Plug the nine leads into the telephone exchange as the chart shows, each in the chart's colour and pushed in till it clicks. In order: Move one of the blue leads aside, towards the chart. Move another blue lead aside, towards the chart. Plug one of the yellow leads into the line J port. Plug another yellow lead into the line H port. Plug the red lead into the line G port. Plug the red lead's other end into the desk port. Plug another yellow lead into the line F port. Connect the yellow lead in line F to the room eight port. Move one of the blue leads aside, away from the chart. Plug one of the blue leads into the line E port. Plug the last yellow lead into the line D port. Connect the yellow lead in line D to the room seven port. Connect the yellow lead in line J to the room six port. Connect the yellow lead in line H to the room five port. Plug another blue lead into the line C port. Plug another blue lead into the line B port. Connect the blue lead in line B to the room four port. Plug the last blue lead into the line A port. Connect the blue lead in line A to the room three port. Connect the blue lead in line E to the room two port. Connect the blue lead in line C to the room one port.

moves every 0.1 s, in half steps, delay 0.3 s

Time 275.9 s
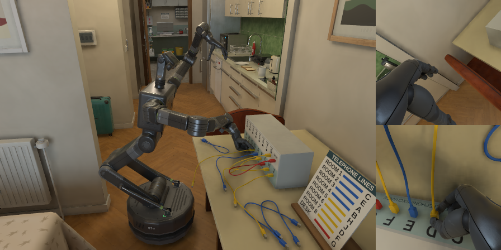C524 R582680561582513444487599504000t519540623i516559626m506545563r490543556l478542551e505629531 L546575698500600500401500516096t515512623i521394624m504394625r487393622l472396602e500584749

hold
hold
R503498497
R493498498t501526488i505470485e494492493
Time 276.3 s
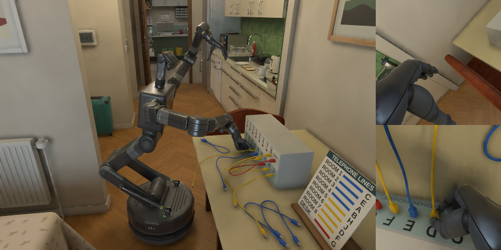C524 R582680561582513444487599504000t519540623i516559626m506545563r490543556l478542551e505629531 L546575698500600500401500516096t515512623i521394624m504394625r487393622l472396602e500584749

R493498498t501509497i502489497
R494498500t501500500i500501500
Rt501500500i500502500
Rt501499499
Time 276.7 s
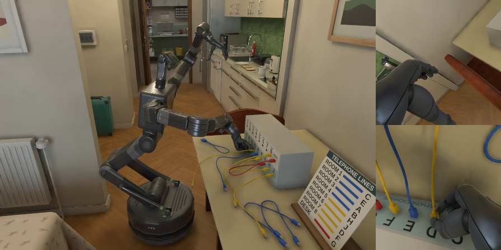C524 R582680561582513445487599504000t518539623i516559626m506545563r490543556l478542551e504628530 L548575698500600500401500516096t515512623i521394624m504394625r487393622l472396602e500584749

Rt501499499i500501499
Rt500494500i499505500m500500502r500499501l500499501
Rt498490501i499507500r500500503l500500503
Rt497492501i499504500m500499507r500499504l500499504
